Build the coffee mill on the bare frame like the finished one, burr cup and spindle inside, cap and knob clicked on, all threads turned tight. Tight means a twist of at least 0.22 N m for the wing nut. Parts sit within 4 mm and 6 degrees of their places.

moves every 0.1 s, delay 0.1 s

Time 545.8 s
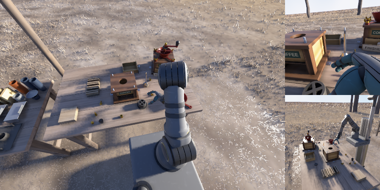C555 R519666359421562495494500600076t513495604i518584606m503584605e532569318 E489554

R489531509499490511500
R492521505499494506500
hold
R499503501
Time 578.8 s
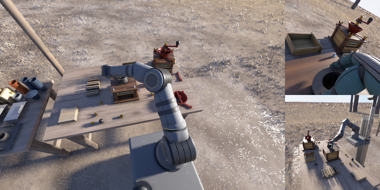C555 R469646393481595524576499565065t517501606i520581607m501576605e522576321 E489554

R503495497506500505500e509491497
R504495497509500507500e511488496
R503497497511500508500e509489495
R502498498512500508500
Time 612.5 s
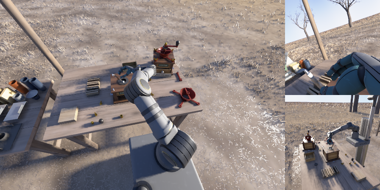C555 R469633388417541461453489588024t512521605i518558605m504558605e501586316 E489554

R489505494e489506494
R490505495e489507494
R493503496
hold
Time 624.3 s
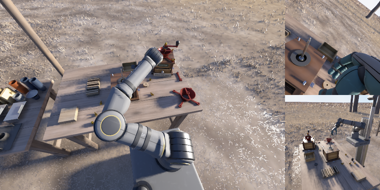C555 R500614371487599496484502599034t512516605i518562606m503563605e481583278 E489554

R480491503504496487500e499499485
R489495502503498493500e501497491
hold
R499499501500499499500
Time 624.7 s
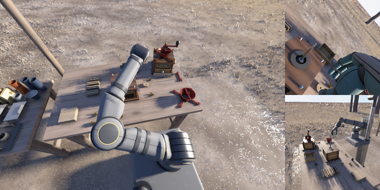C555 R495612372499600500481500598034t512516605i518562606m503563605e480582275 E489554

hold
R501500501500500500500
R502500500
R502497499
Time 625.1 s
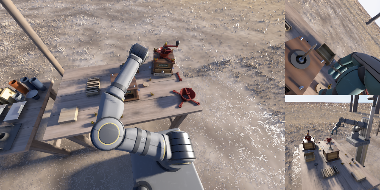C555 R495612372500600500480500598034t512516605i518562606m503563605e480582274 E489554

R503488496501503501500e503493494
R505477492502507502500e506486487
R510464487503511504500e511479479
R517454482504515506500e517472473
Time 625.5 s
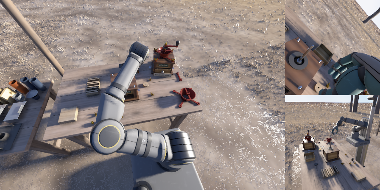C555 R496605370498600502487497599034t512516605i518562606m503563605e482578270 E489554

R527448479504520509500e525466469
R539446477504524511500e533462466
R553450478503528514500e543459467
R567460481501531515500e552458471
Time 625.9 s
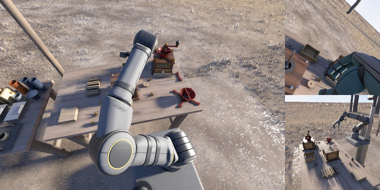C555 R505589363488599509511492599034t512516605i518562606m503563605e489569262 E489554

R579476487499533516500e560459479
R587496494496534515500e565462489
R590517502493535513500e567467502
R588537509490534509500e566472515
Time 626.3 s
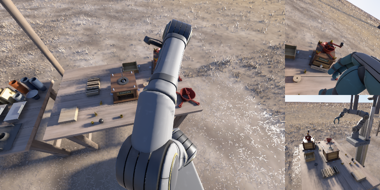C555 R532581358474595515549499587034t512516605i518562606m503563605e509554254 E489554

R582554514489532504500e561479526
R573566517488528498500e554485536
R562572517488523493500e544491542
R550572516489518490500e533496546
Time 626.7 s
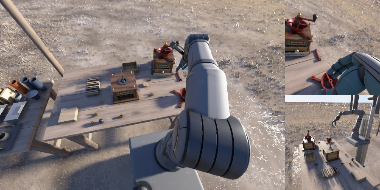C555 R560600362474596512577513562034t512516605i518562606m503563605e531546261 E489554

R540568513491513488500
R531561510493509487500
R523551508494506487500
R516540507496503489500e503506531
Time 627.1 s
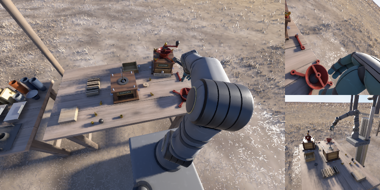C555 R575625366491600503588507547034t512516605i518562606m503563605e542546280 E489554

R511529505497501491500
R507519503498500493500
hold
hold
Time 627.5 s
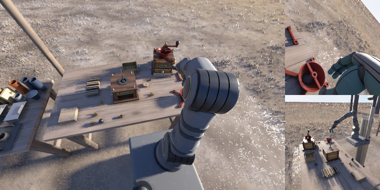C555 R579633367499600500589500546034t512516605i518562606m503563605e542547286 E489554

hold
R500500501
hold
R500504501t500497500i500503500m500503500
R500517500
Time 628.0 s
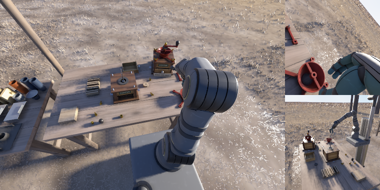C555 R579634367500600500589500546034t512516605i518562606m503563605e542548287 E489554

R501531500
R502544500
R502551499499499499500
R501554499
